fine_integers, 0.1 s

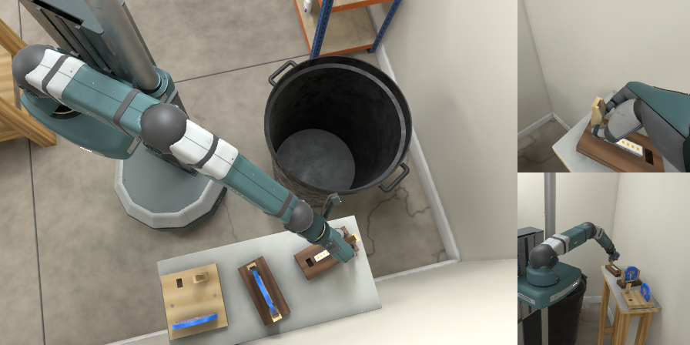R 31 803 958, -41 27 -87, 55 84 0, 11, tips 15 28 124, 15 64 125, 7 44 71. Base. Camera 216 631 1994, -23 -13 -97, -47 88 -1
3063,80281,95772,-7544,-25372,-2002,1055,1505,2836,12431,1514,6382,12489,668,4399,7119,0,0,0

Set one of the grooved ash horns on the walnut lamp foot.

3105,80224,95241,-7527,-25364,-1994,709,1511,2995,12367,1507,6184,12434,659,4391,7100,-18,0,-3
